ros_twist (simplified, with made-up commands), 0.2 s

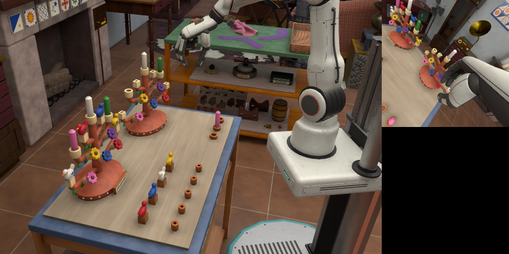R 429 -423 300, 6 -3 -100, 99 -8 6, 33, tips 21 39 177, 34 93 178, 9 93 178, -14 57 94, -31 55 84. Base. Camera 669 1028 879, -14 -84 -52, -99 15 3

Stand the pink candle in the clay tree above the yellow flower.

twist: {linear: {x: -0.146, y: 0.104, z: -0.186}, angular: {x: 0.04, y: 0.07, z: 0.10}}
gripper: {position: 0.033}
thumb: {thumb_x: 0.000, thumb_y: 0.000, thumb_z: 0.000}
index: {index_x: 0.000, index_y: 0.000, index_z: 0.000}
middle: {middle_x: 0.000, middle_y: 0.000, middle_z: 0.000}
ring: {ring_x: 0.000, ring_y: 0.000, ring_z: 0.000}
little: {little_x: 0.000, little_y: 0.000, little_z: 0.000}
cmd_vel: {linear: {x: 0.000, y: 0.000}, angular: {z: 0.00}}
